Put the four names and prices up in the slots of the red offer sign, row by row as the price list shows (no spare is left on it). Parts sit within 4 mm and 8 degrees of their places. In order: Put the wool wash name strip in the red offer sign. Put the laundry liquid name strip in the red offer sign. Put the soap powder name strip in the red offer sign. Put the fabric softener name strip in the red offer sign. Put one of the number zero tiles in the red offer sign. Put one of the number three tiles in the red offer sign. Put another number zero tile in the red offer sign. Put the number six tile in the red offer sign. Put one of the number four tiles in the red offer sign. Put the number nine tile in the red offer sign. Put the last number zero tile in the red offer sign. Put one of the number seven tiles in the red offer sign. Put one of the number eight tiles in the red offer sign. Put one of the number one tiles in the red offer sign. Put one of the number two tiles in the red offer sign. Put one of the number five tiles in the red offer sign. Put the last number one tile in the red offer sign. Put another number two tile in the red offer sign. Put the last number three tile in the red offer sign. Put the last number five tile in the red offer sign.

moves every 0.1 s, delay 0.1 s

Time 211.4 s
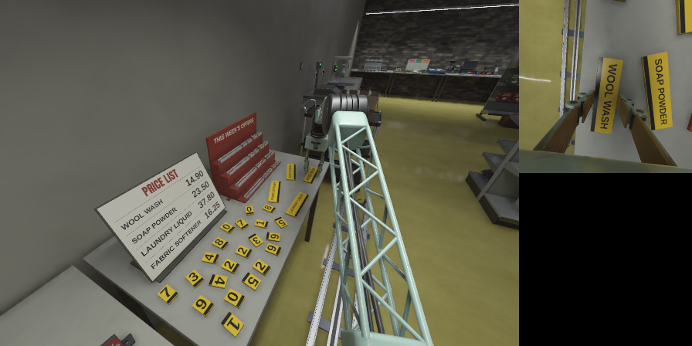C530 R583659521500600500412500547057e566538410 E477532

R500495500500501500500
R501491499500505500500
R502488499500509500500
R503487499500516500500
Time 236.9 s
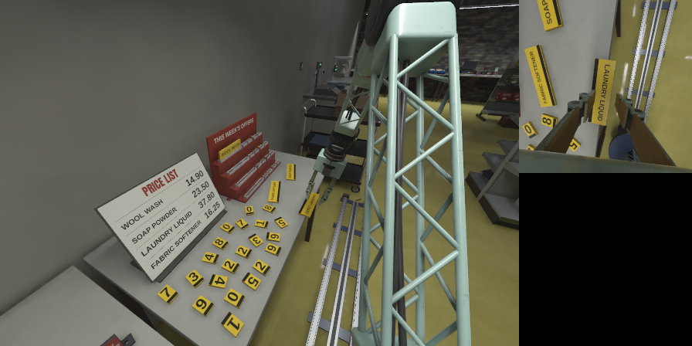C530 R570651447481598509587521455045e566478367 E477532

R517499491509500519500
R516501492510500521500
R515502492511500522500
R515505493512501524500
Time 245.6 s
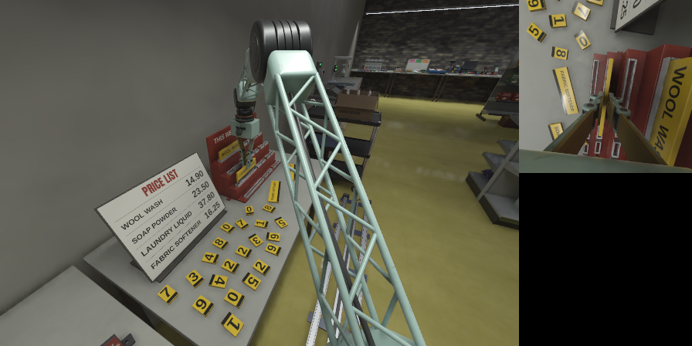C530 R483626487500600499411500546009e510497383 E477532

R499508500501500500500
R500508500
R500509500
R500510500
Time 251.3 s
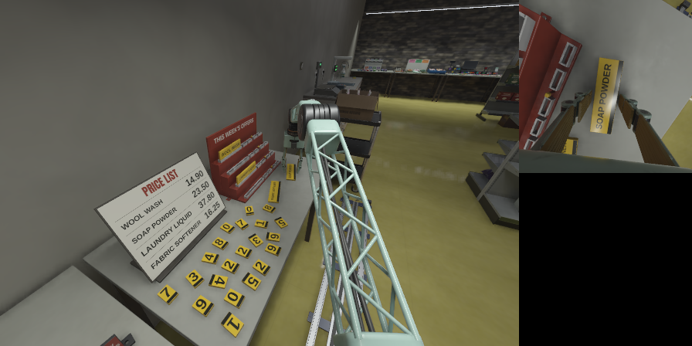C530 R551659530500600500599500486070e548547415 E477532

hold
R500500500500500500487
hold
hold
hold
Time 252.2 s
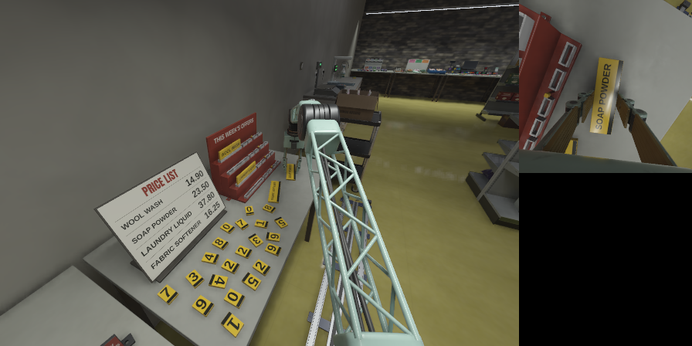C530 R551659530500600500599500486057e548547415 E477532

R500498500
R500495500
R502491497500496500500
R503488494500491500500
R506486489500483500500
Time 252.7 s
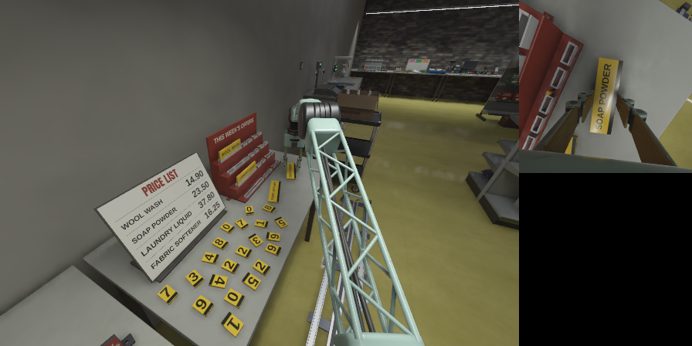C530 R552657529500600500599500489057e548545414 E477532

R508485485500477500500
R510488480500470500500
R511490477499465500500
R512493475499462500500
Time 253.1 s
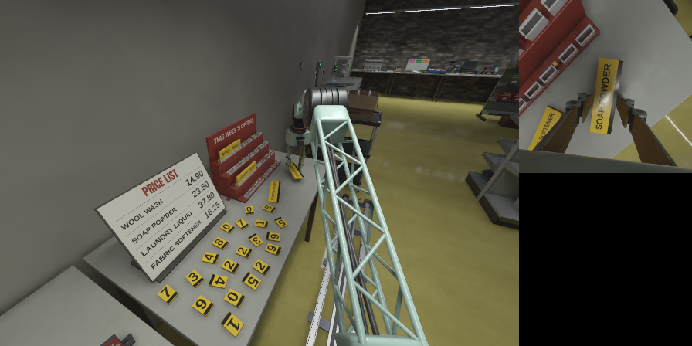C530 R555652522500600501597500526057e549534409 E477532

R513495475499461500500
R514495474499461500500
R514497474499461499500
R514497474499461499500
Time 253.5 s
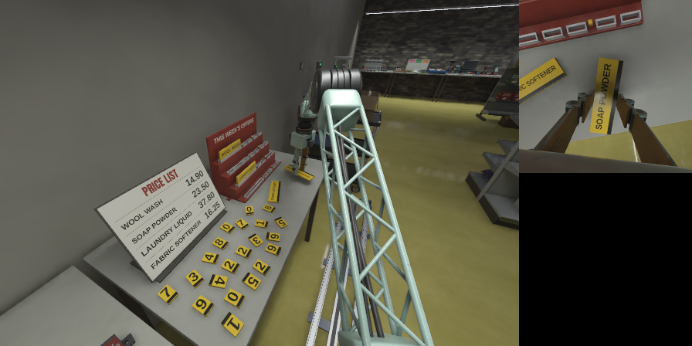C530 R561650512500600501568499574057e553521403 E477532

R513498475499461500500
R513500475498461500500
R513501475498461500500
R513502474499461499500
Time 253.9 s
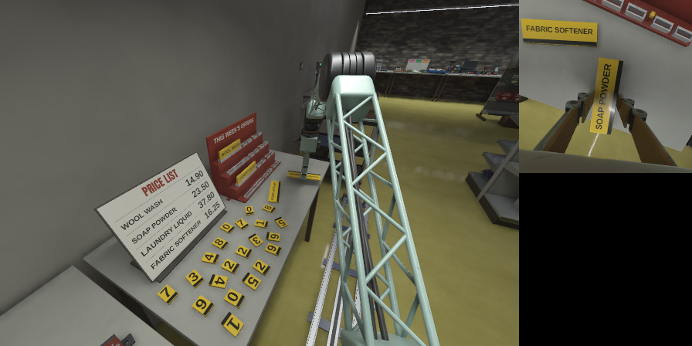C530 R566650501500600501517499599057e556511397 E477532

R514502474499461499500
R513503475499461500500
R513505475498461500500
R513506475499461500500
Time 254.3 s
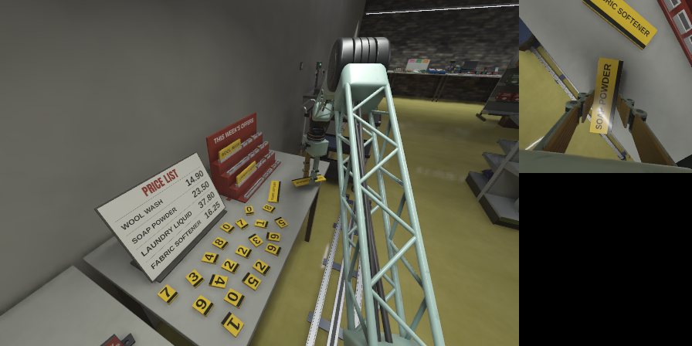C530 R572651490500600501461499592057e559504391 E477532

R513507476499462500500
R512508478499467499500
R509509482499473499500
R506510487499480500500
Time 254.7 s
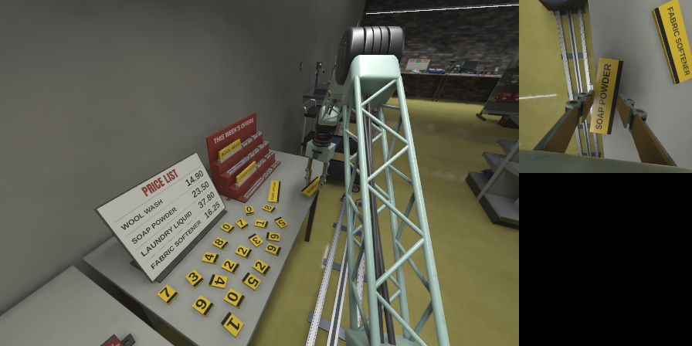C530 R577654481500600501421499561057e562499387 E477532

R505511491499487500500
R502510496499493500500
R500508498
R500506500
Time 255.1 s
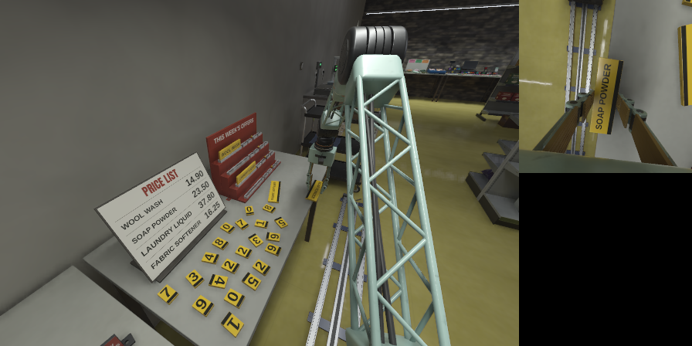C530 R578658478500600500411500546057e564499387 E477532

R500503500
hold
hold
R500500500500500500508
hold
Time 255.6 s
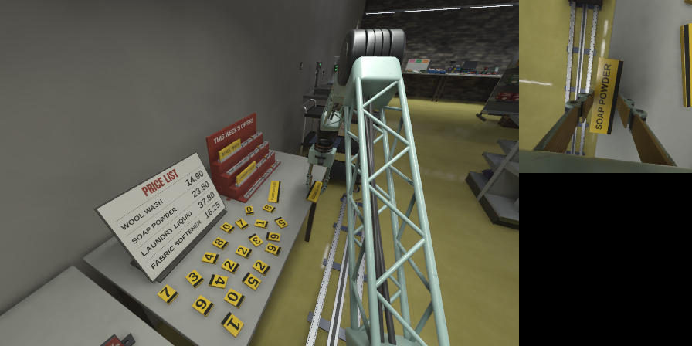C530 R578659478500600500411500546057e564500388 E477532

hold
hold
R500499500
R500496500
R501492500499501500500
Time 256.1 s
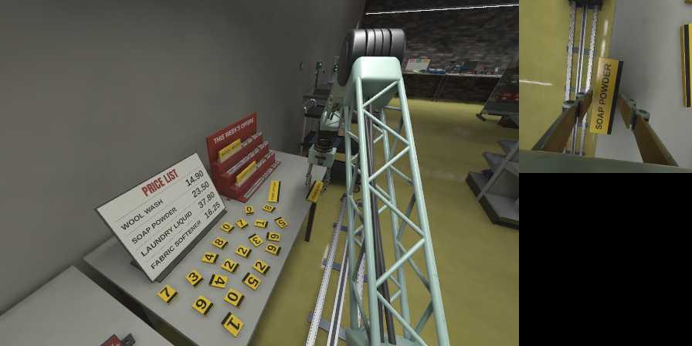C530 R578659477500600500411500546065e564500388 E477532

R502487499498504501500
R506484498496508503500
R510481497494513505500
R514482496491519508460
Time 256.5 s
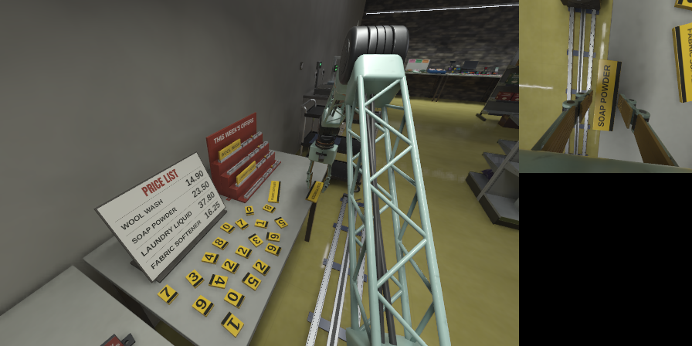C530 R579654477498600497414500551066e565499387 E477532

R518484495487526511500
R521487494484531513500
R522490493483533513500
R520493493482533513500
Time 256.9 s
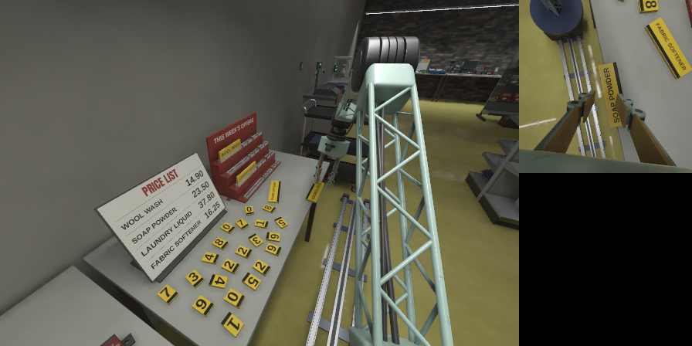C530 R586647475482597485437500578047e576505389 E477532

R519494493481534514500
R518497494480534514500
R517498494480533514500
R515500494480532515500
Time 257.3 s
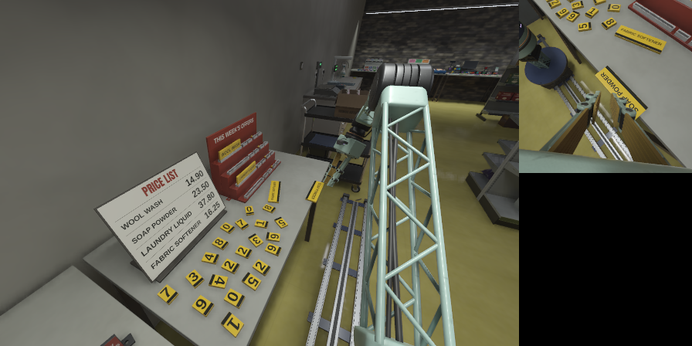C530 R594644472457587476479516596026e593519393 E477532

R514502494479532515500
R512504494479532515500
R510506495478532516500
R509507495479532517500
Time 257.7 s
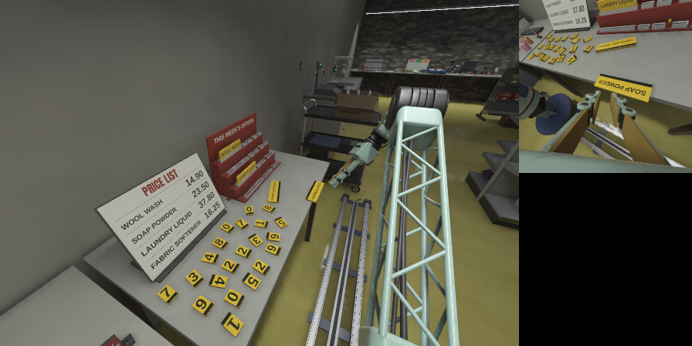C530 R599644470432570479517543589026e609532393 E477532

R507510496479531518500
R504512496479530519500
R502515497479530520500
R500516497479529521500
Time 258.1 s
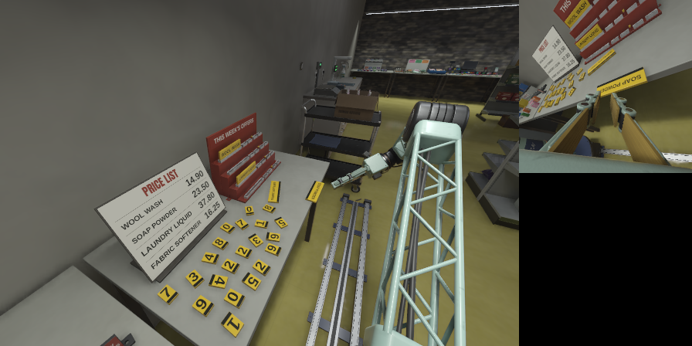C530 R602648468412548496536572559026e624541389 E477532

R498518497480528522500
R495522499482526522500
R492522499484524522500
R490523501486521520500
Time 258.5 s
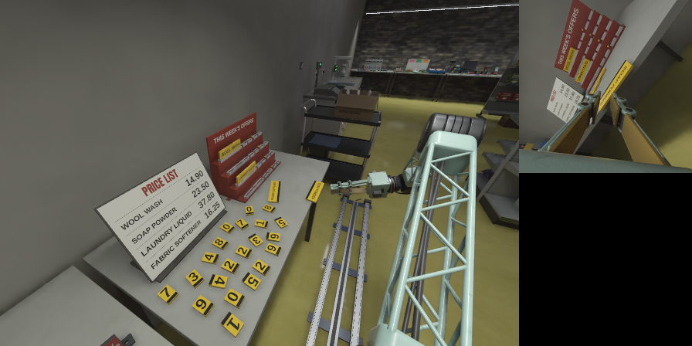C530 R601655468405522522527594522026e634549385 E477532

R489520502489517517500
R489516503492512513500
R490511504495508509500
R492506503498504505500
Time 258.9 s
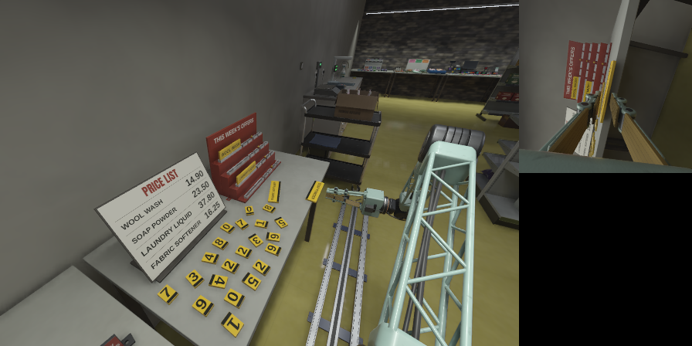C530 R596663468410503544505600502026e638557386 E477532

R495503502
R497500501
hold
hold
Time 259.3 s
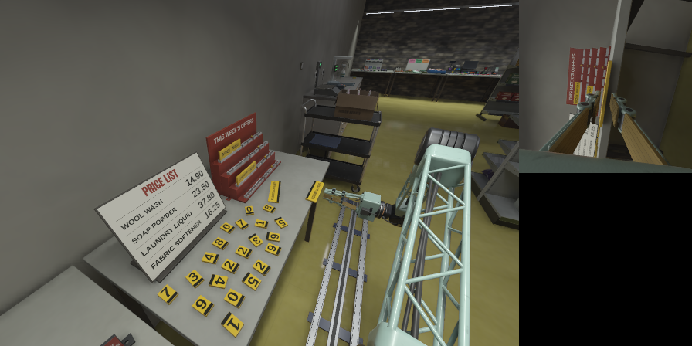C530 R594665469412500547500600500026e637559387 E477532

hold
R498500501
R495501503
R490501505499500500500
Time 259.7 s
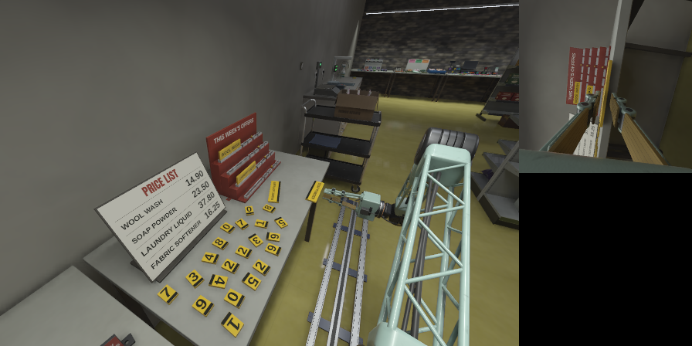C530 R594665469412500547500600500026e637559387 E477532

R487501507
R486500508
R488500507
R491500505
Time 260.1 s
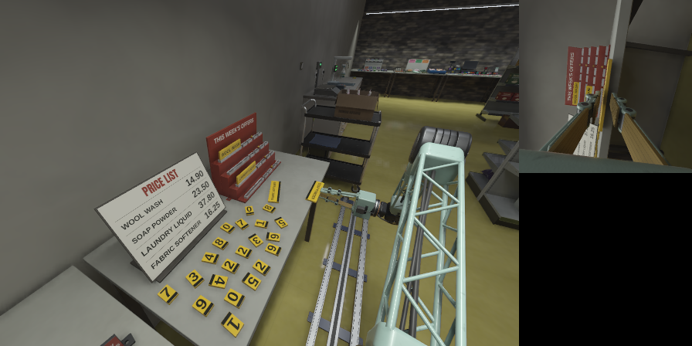C530 R589665472412501547500600499026e633559389 E477532

R495500503
hold
hold
R500500500500500500483
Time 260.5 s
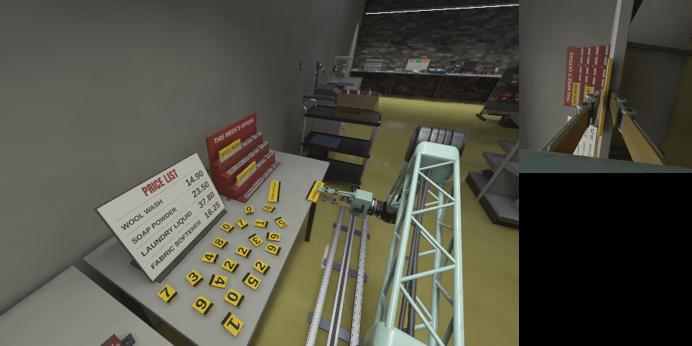C530 R586665474412501547500600499026e631558391 E477532

hold
hold
hold
hold
R500500500500500500497
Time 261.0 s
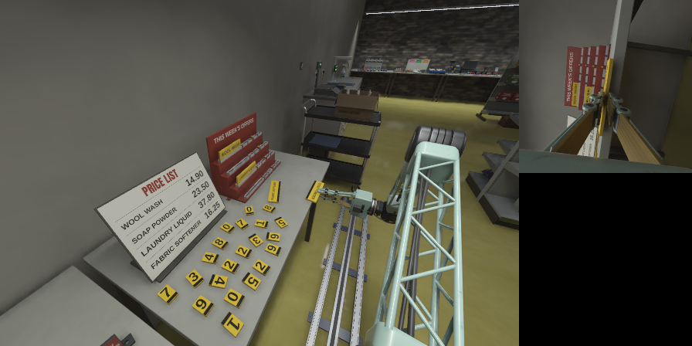C530 R586665474412501547500600499009e631558391 E477532

hold
hold
hold
hold
R501498499
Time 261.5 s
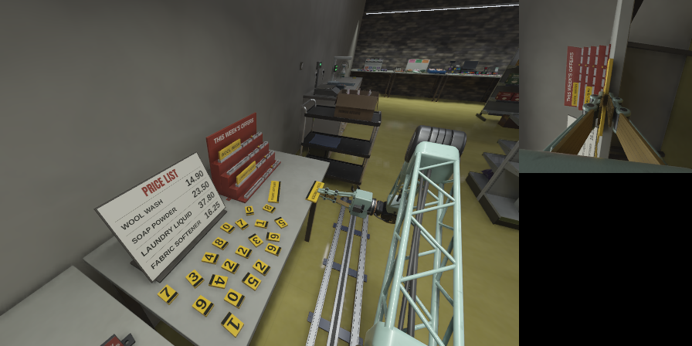C530 R586665474412501547500600499009e631558391 E477532

R501495499
R500489499502498500500
R497483500503496498500
R491476502507492496500
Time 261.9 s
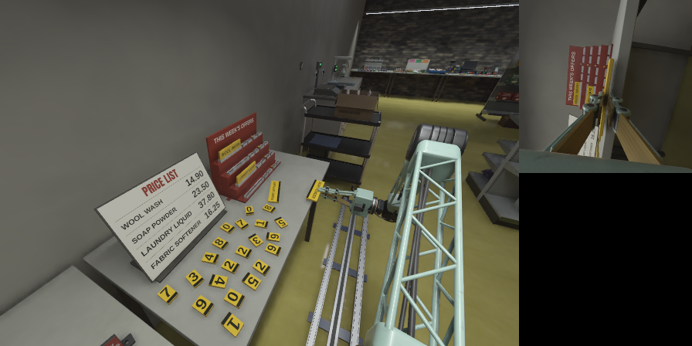C530 R586662473411500546501600501009e631557390 E477532

R484469504511487494500
R474468507515482493500
R467467509518479492500
R462469511520478491500
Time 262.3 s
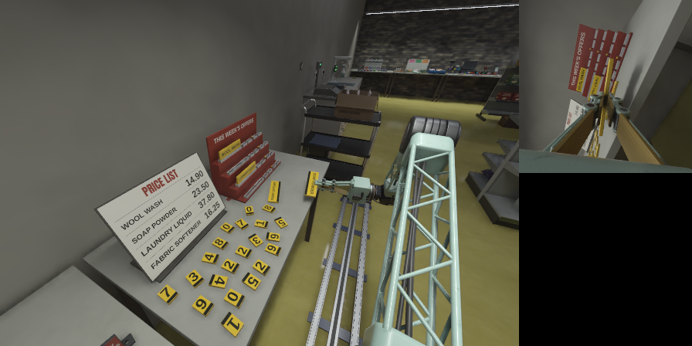C530 R578649475404503527508598519009e625551392 E477532

R462470510520478491500
R462472510519479491500
R462474510519480492500
R463475510518481492500
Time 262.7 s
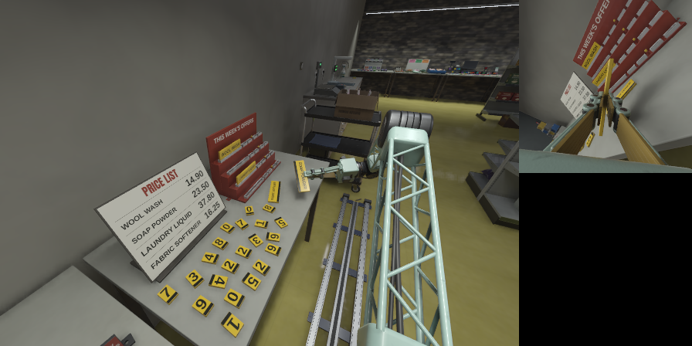C530 R563637479401514497511587548009e610549400 E477532

R463477509518481492500
R464478508518481493500
R463479508517481493500
R464480508517481492500
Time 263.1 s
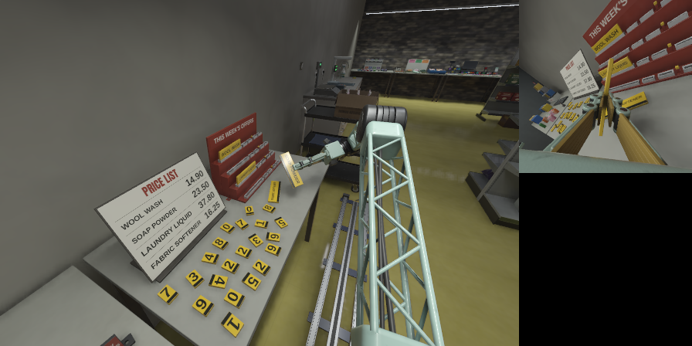C530 R548628483408530475504570571009e594546405 E477532

R464480507517482492500
R464482507517482492500
R464484507516482493500
R463485507516481492500
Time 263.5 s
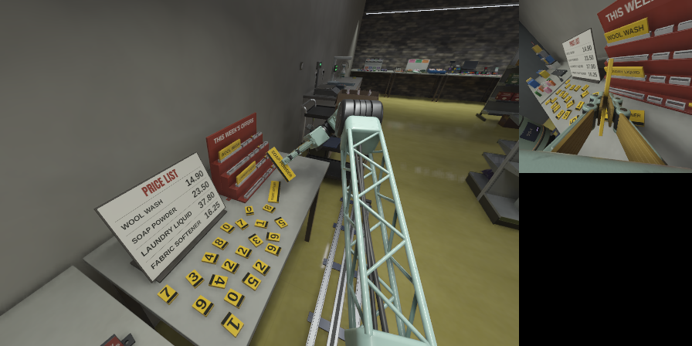C530 R535621486420547462492553584009e577542409 E477532

R464486506517481492500
R463485505517482492500
R464486505517482492500
R463488505517481491500
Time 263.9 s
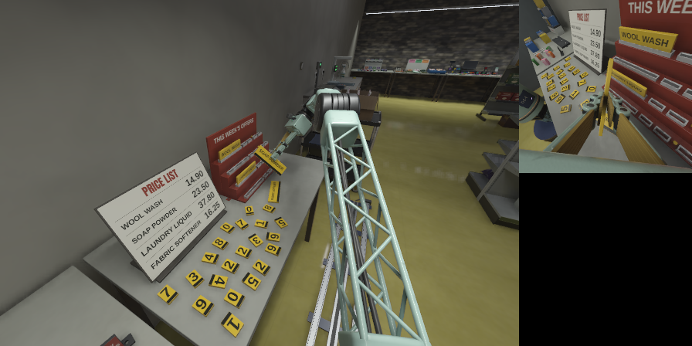C530 R518614489441568456470532590009e559538410 E477532

R462489504518481491500
R462490504518481491500
R463490504518481491500
R462492504518480490500
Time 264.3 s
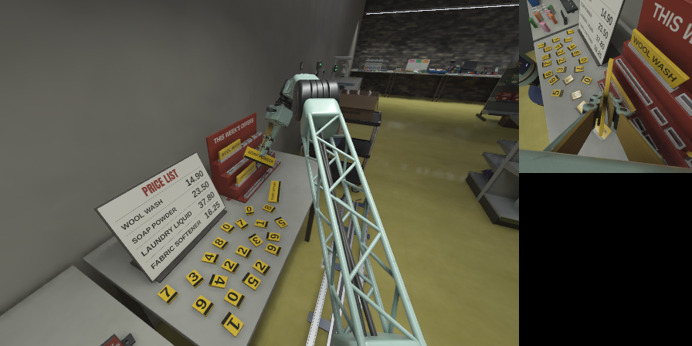C530 R503609491462584461448515584009e541528407 E477532

R461493503519480490500
R460494503520480490500
R460495502520480490500
R462497502519481490500
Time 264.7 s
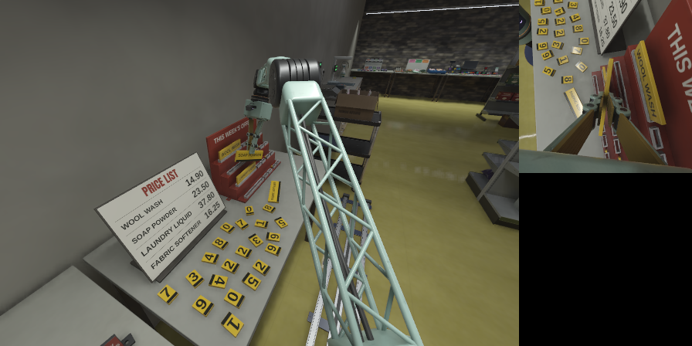C530 R487607492483596476427504568009e522515398 E477532

R467501501518482491500
R474505501514486494500
R481507500511490496500
R490510501507495498500
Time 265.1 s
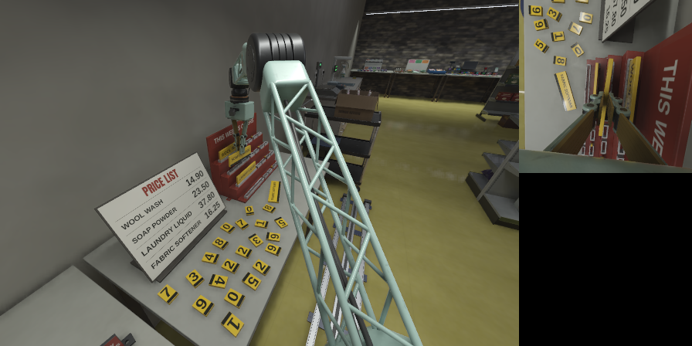C530 R474607493498600495413500549009e508502386 E477532

R495508499503498499500
R500506500
R499505500
R500502500
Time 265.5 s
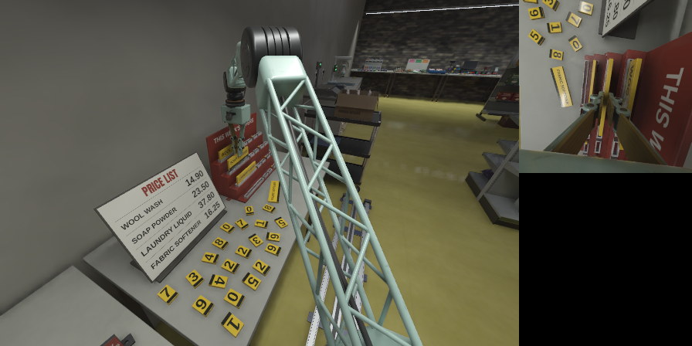C530 R472611493500600499411500546009e505499383 E477532

hold
hold
hold
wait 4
R500501500501500500500
